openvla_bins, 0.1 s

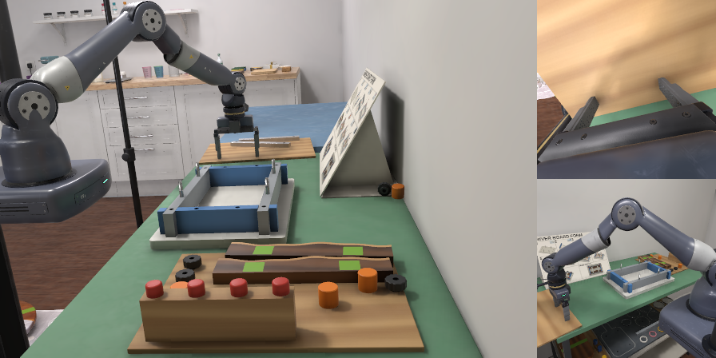R -97 -80 1562, 7 96 29, 100 -6 -3, 110. Base. Camera 379, -7 -96 -28

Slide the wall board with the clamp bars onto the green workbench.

128 130 121 128 128 128 255 128 128 128
